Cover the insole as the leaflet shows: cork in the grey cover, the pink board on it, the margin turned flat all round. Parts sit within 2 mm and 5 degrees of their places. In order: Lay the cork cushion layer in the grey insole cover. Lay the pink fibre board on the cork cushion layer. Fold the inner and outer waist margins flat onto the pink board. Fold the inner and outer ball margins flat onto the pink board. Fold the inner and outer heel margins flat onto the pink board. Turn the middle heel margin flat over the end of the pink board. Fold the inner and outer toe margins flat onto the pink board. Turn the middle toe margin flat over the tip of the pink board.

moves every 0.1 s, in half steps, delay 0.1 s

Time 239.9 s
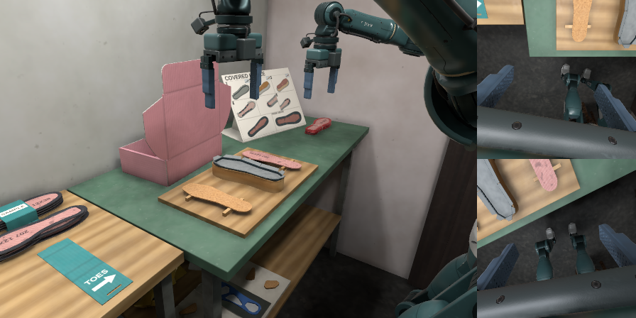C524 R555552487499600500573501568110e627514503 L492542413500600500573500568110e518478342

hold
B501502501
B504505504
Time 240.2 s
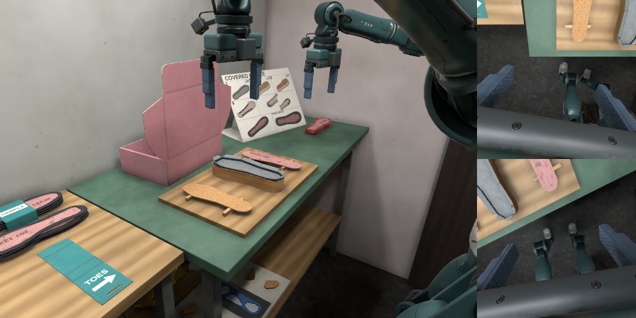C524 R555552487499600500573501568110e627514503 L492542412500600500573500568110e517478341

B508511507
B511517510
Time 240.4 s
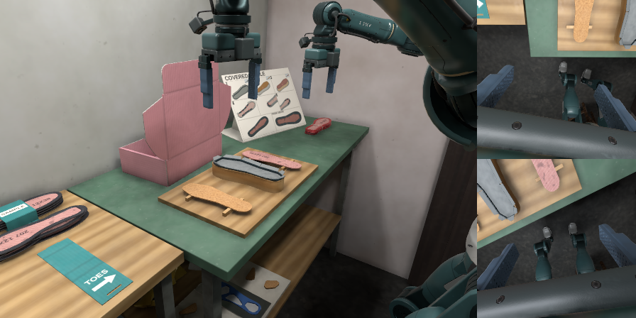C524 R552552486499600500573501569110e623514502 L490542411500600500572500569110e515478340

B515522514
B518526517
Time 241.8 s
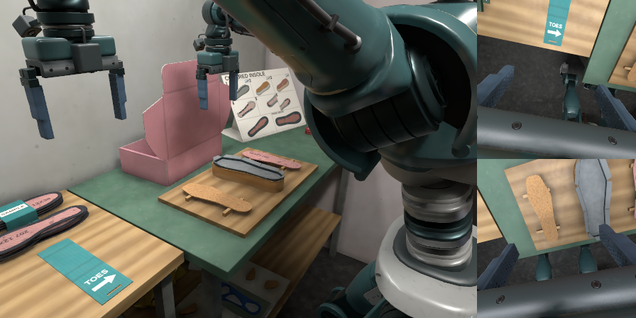C524 R479553455500600500557500582110e546514486 L433542369500600500557500582110e473478305

B507511507
B504506503
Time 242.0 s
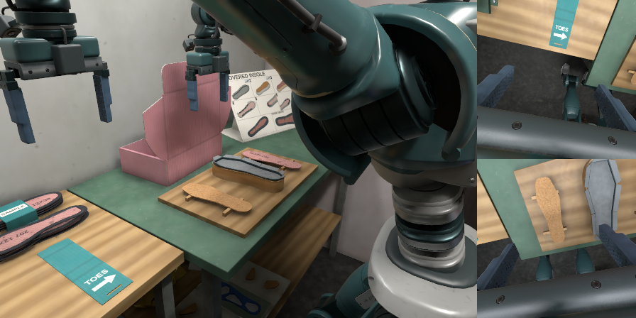C524 R475553452500600500556500583110e542514484 L430542365500600500556500583110e471478302

hold
hold
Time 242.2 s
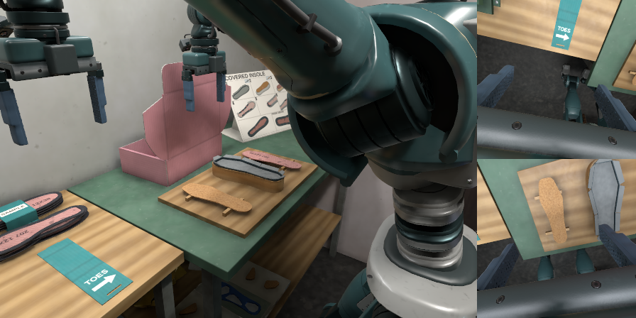C524 R474552452500600500556500583110e541514484 L430542365500600500556500583110e471478302

hold
hold
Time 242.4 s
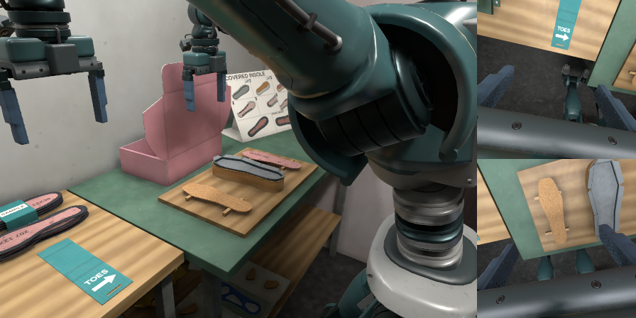C524 R475552452499600500556500583110e541514484 L430542366500600500556500583110e471478302

hold
R504516496500500500460
R512538489500500500460
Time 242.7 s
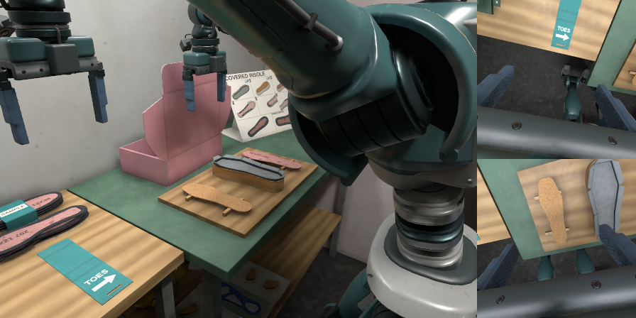C524 R475553452499600500556501583110e542515484 L430542365500600500556500583110e471478302

R519564482500500500460
R523584475
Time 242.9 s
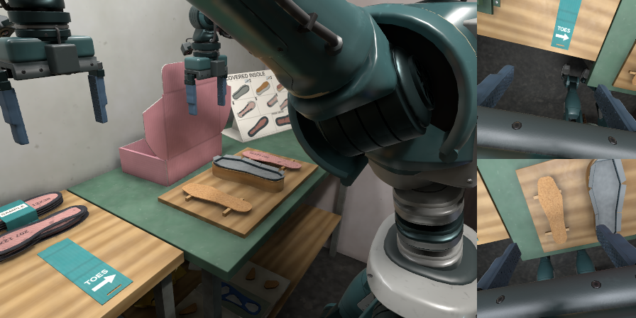C524 R476558451499600500556500583095e543518485 L430542365500600500556500583110e471478302

R526596472
R527598471
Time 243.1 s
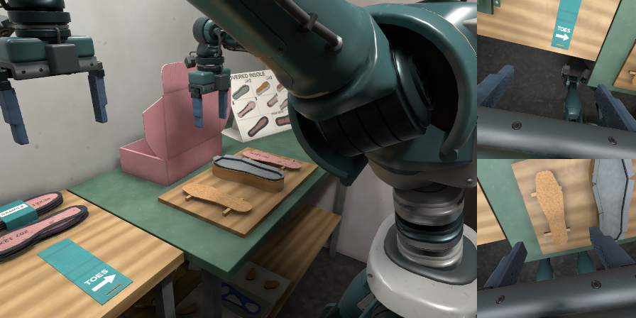C524 R479568448499600500556500583077e544524486 L430542365500600500556500583110e471478302

R527598471500502500500
R527598471
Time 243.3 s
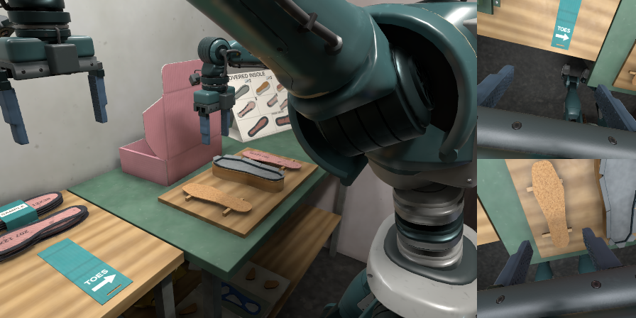C524 R482579445499600500556500583068e545529487 L430542365500600500556500583110e471478302

R529596472
R527590474500500503500
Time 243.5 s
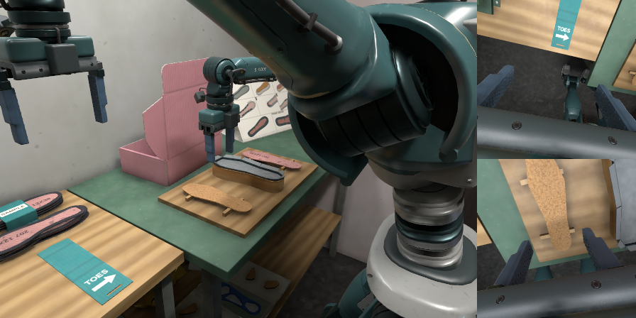C524 R485589442499600500557500582068e546535487 L430542365500600500556500583110e471478302

R520570478
R513546485
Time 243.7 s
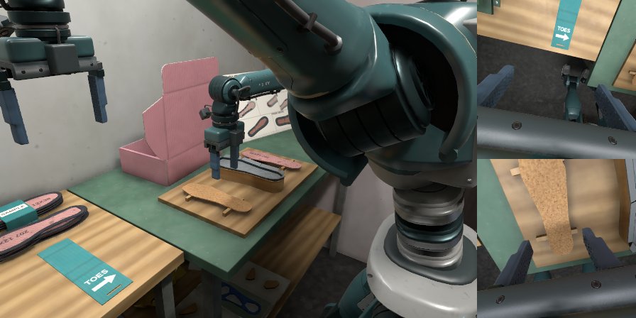C524 R487597440499600500557501582068e547537486 L430542365500600500556500583110e471478302

R507522493
R503508497
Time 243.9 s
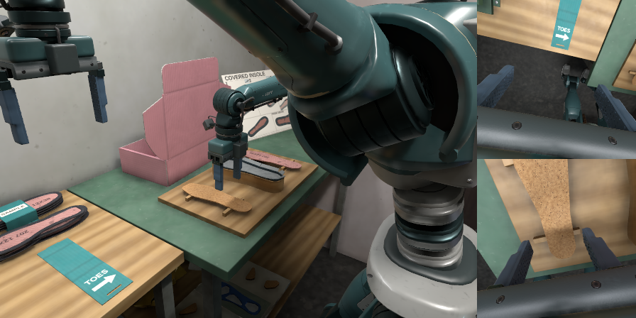C524 R489603438498600500557501582068e547540486 L430542365500600500556500583110e471478302

hold
hold
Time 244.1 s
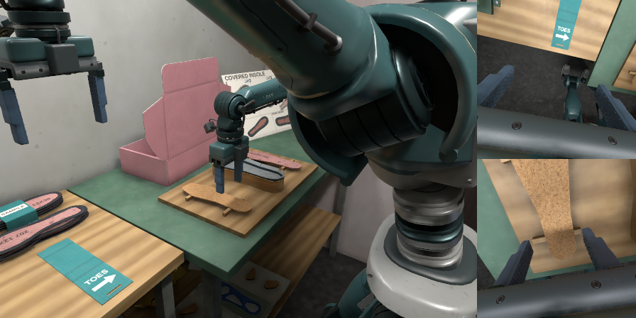C524 R489603437498600500557501582068e547540486 L430542365500600500556500583110e471478302

R500510503
R500522503
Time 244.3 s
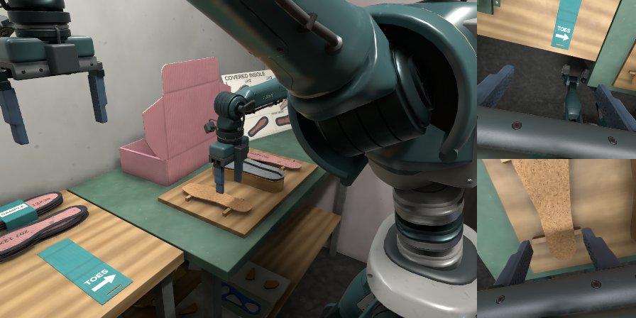C524 R489604438498600500557501582068e547541486 L430542365500600500556500583110e471478302

R500536503499502499500
R499544501
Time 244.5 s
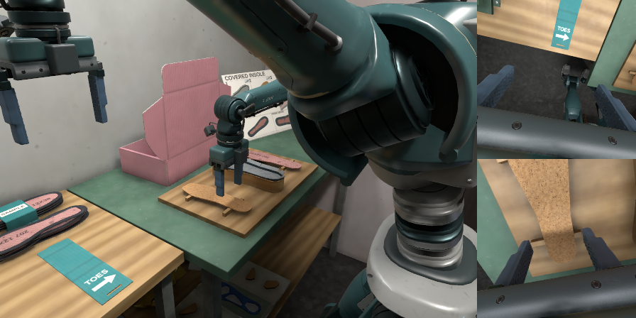C524 R489608438499600500558501582068e548542485 L430542365500600500556500583110e471478302

R500542503
R500534500
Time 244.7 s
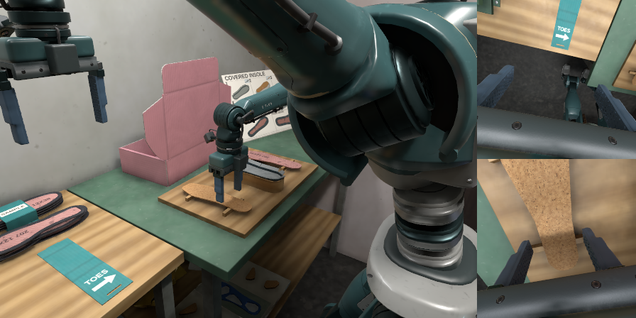C524 R489612438499600500558501582068e548544485 L430542365500600500556500583110e471478302

R500524500
R500514500
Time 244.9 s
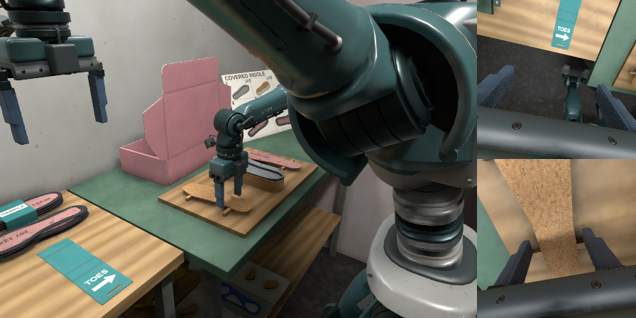C524 R489615438499600500558501582068e548546484 L430542365500600500556500583110e471478302

R500506500
R500502500
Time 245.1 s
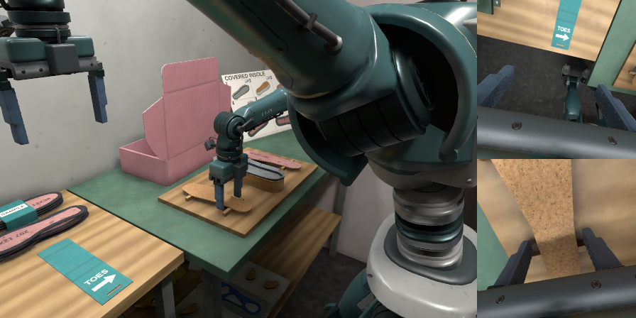C524 R489616438499600499558501582068e548546484 L430542365500600500556500583110e471478302

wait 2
R500500500501500499477
hold
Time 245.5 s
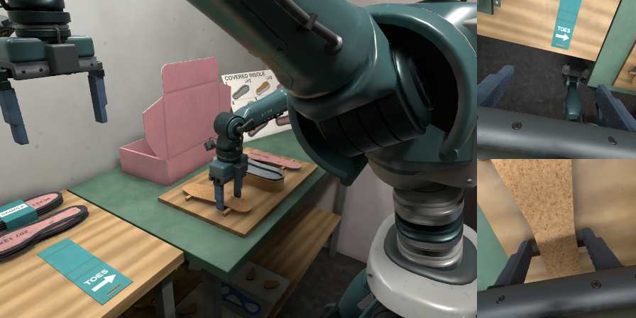C524 R489616438499600500558501582068e547546484 L430542365500600500556500583110e471478302

hold
hold
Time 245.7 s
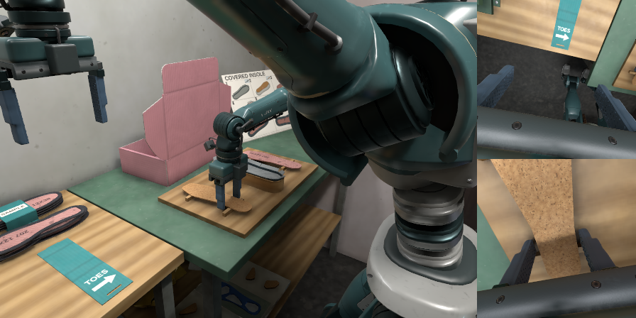C524 R489616438499600500558500582051e547546484 L430542365500600500556500583110e471478302

hold
hold
R500494500500500500495
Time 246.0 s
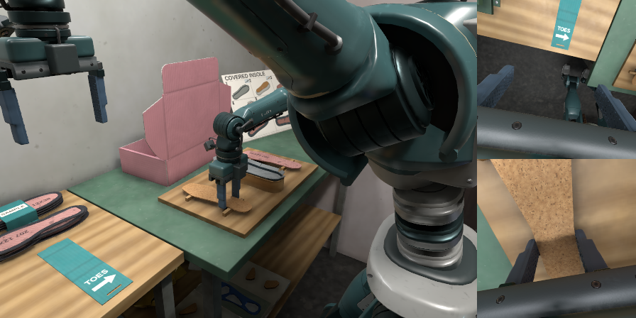C524 R489616438499600500558500582049e547546484 L430542365500600500556500583110e471478302

R500486500
R504474504
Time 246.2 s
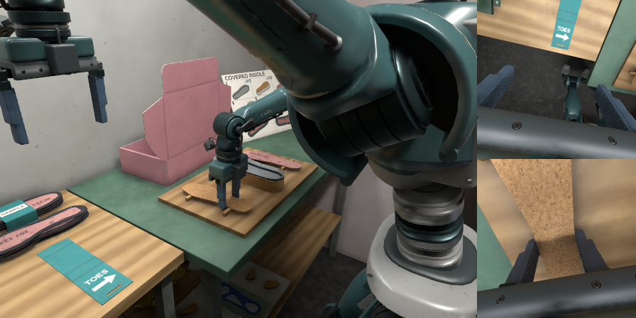C524 R489615438499600500558500582049e547546484 L430542365500600500556500583110e471478302

R508458511
R515446524499500499500
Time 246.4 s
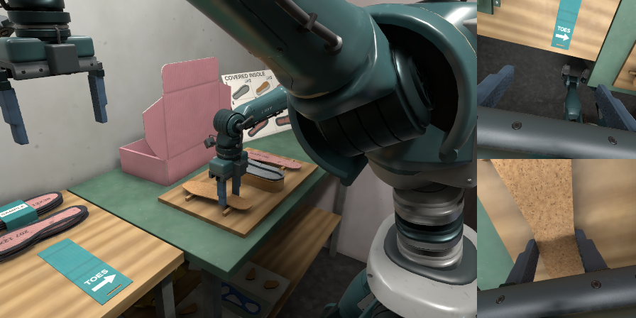C524 R489612439499600500558500582049e548543486 L430542365500600500556500583110e471478302

R528442537497500497500
R536446549497500497500
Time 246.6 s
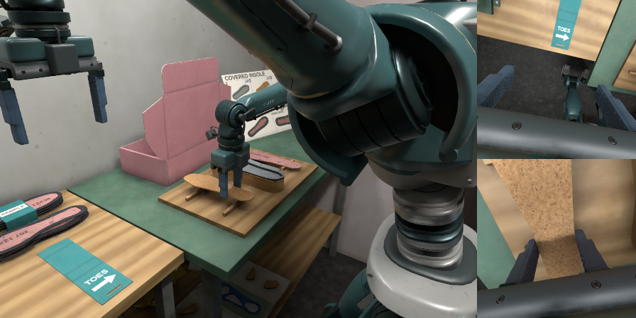C524 R491606442500600500558501582049e552540489 L430542365500600500556500583110e471478302

R540456556499500496500
R544472560497500494500
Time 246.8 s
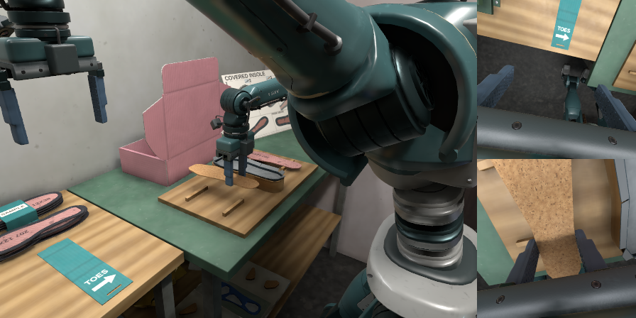C524 R496600448501600499558501582049e557537493 L430542365500600500556500583110e471478302

R548490565497500494500
R549500569497500494500
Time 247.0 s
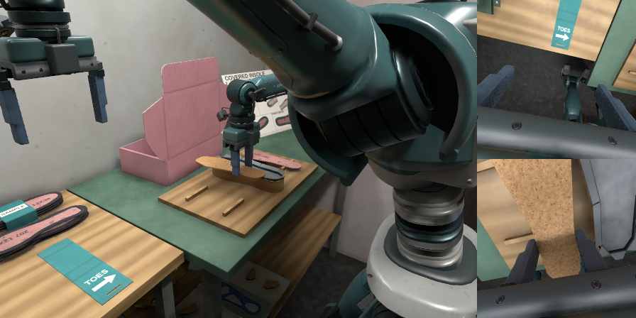C524 R500598454503600498558501582049e564536497 L430542365500600500556500583110e471478302

R551506570497500494500
R544506560
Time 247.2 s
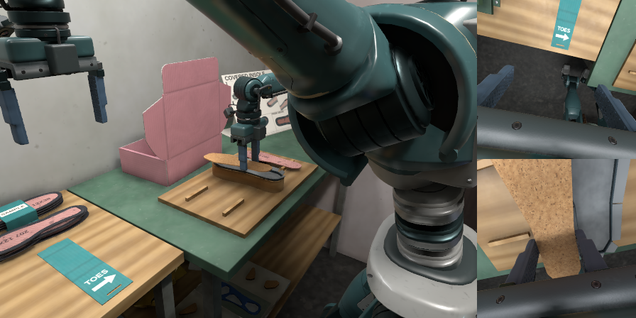C524 R506598462504600497558500582049e572535499 L430542365500600500556500583110e471478302

R532504542499500496500
R518502524
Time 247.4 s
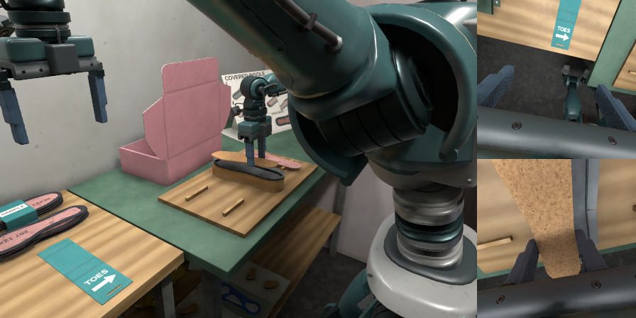C524 R509599467505600496558500582049e575535500 L430542366500600500556500583110e471478302

hold
hold
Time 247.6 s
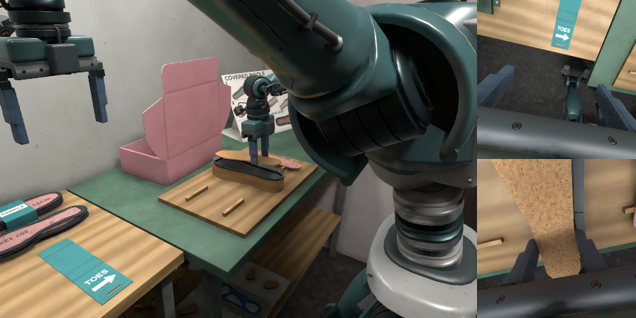C524 R512599470507600496558500582049e577534501 L430542365500600500556500583110e471478302

R500500500
hold
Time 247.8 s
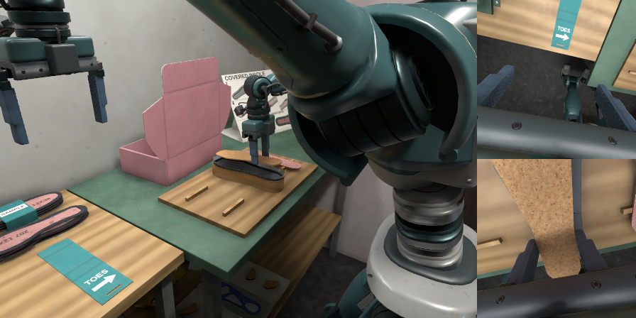C524 R512599471507600496558499582049e577534501 L430542365500600500556500583110e471478302

R499502501
R499508501
R499514501
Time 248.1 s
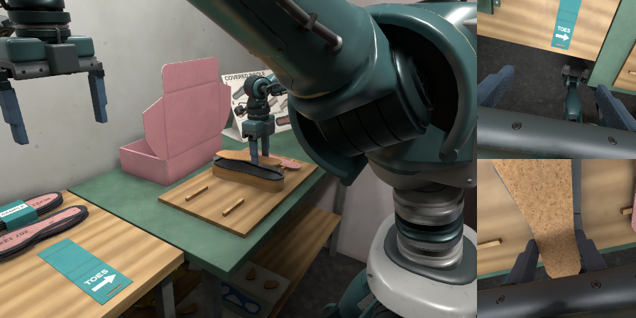C524 R512600471507600496558499582049e577535501 L430542365500600500556500583110e471478302

R500520503
R500520503499498499500
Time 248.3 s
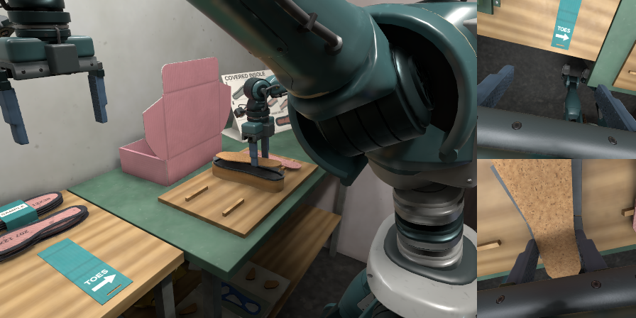C524 R511602471507600496558499582049e577535501 L430542365500600500556500583110e471478302

R500518500
R500514500
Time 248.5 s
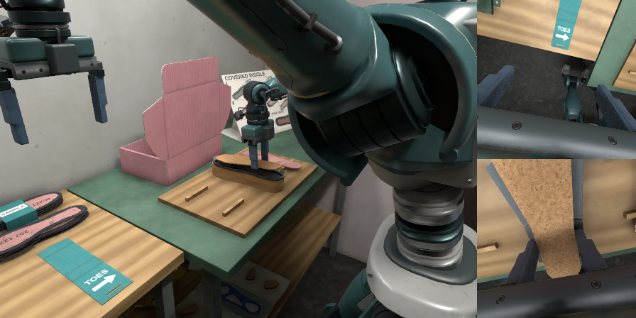C524 R511604471508600495557500582049e577536500 L430542365500600500556500583110e471478302

R500514500
R500512500
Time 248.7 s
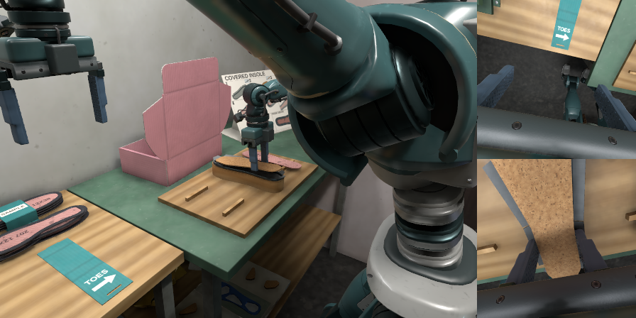C524 R511605471508600495557500582049e576537500 L430542365500600500556500583110e471478302

R500510500
hold
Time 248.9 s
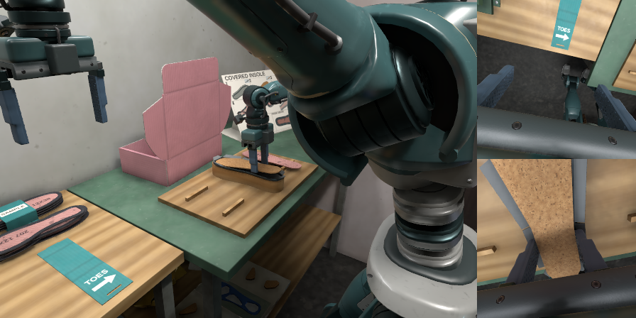C524 R511606471508600495557500582049e576537500 L430542365500600500556500583110e471478302

hold
hold
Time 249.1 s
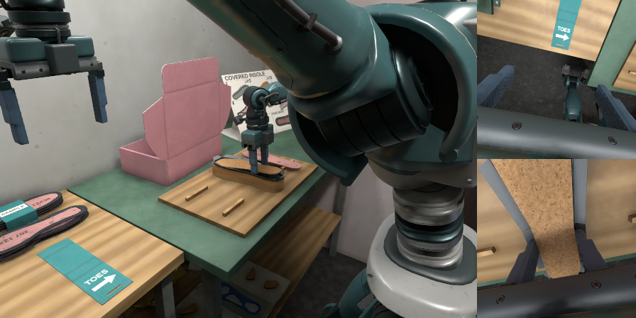C524 R511606471508600495557500582049e576537500 L430542365500600500556500583110e471478302

R500500500500502500500
hold
hold
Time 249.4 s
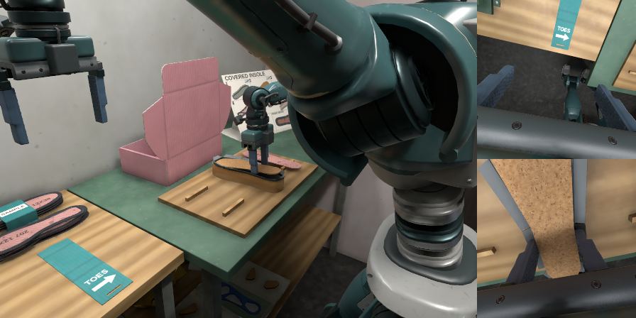C524 R511606471508600495558500582049e576538500 L430542365500600500556500583110e471478302

R501500501500500500510
R501500501500500500506
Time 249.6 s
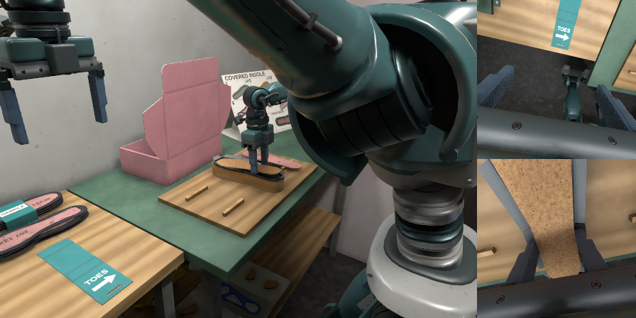C524 R511606471508600495558500582054e577537500 L430542365500600500556500583110e471478302

R500500500
hold
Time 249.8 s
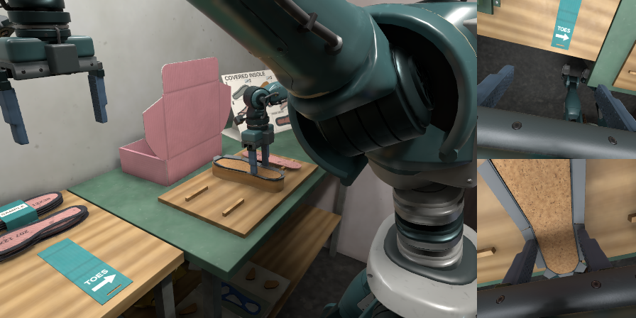C524 R512606471507600495558500582055e577537500 L430542365500600500556500583110e471478302

hold
hold
R500488500
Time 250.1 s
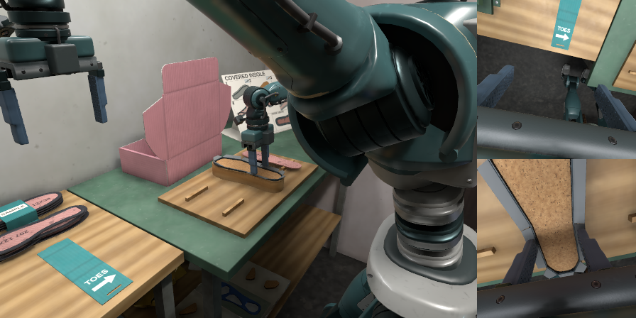C524 R512606471508600495558500582055e577538500 L430542365500600500556500583110e471478302

R500478503
R508470514501500501500
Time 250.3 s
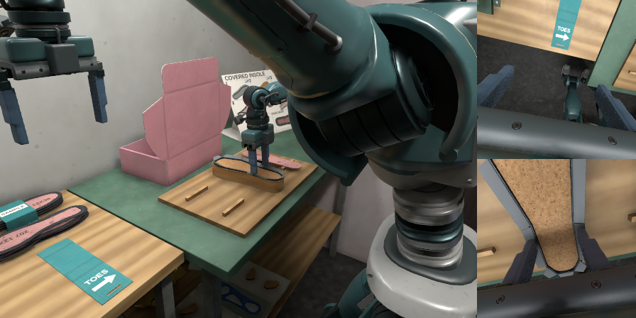C524 R511605471507600495558500582055e577537500 L430542365500600500556500583110e471478302

R521472530501500501513
R537484550501500504500
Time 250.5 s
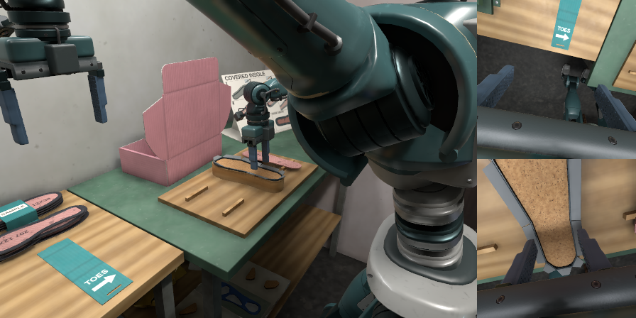C524 R513602473507600496558499582055e580535501 L430542365500600500556500583110e471478302

R548500567503500506500
R555508578503500506500
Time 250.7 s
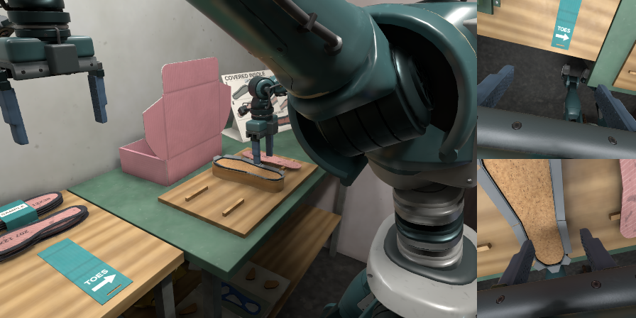C524 R517600480505600496558500582068e588533503 L430542365500600500556500583110e471478302

R554508579503500506500
R554508579504502504500
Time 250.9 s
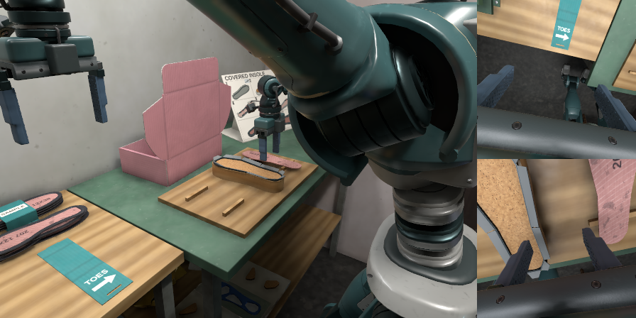C524 R523601488503600497558501582068e596532503 L430542365500600500556500583110e471478302

R552508575504502504500
R541506557
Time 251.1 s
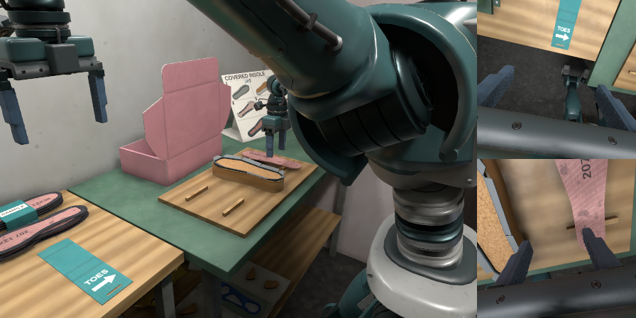C524 R529602497501600499558500581068e603531502 L430542365500600500556500583110e471478302

R526504539503500503500
R512504519
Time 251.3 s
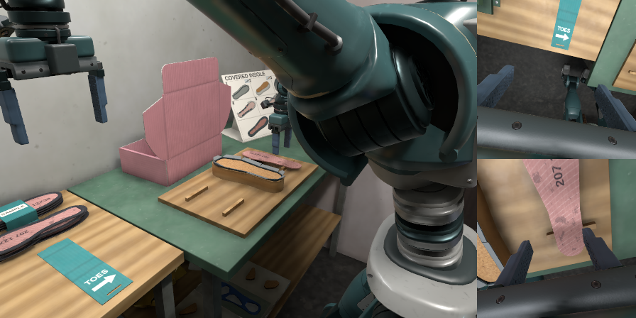C524 R533603503500600499558501581068e607531502 L430542365500600500556500583110e471478302

R506502506
hold
